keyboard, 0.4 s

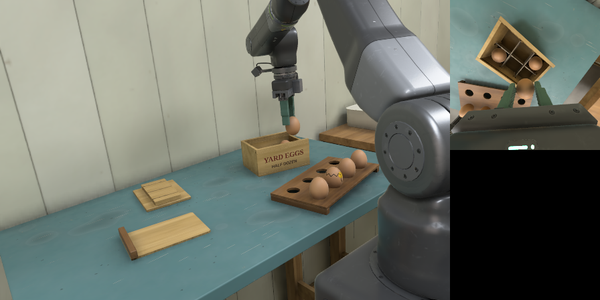R 158 266 1064, 2 100 -1, 44 0 90, 40. Base. Camera 405, -3 30 95, 99 11 0

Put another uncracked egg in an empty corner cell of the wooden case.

> d1 f23 w1 x2
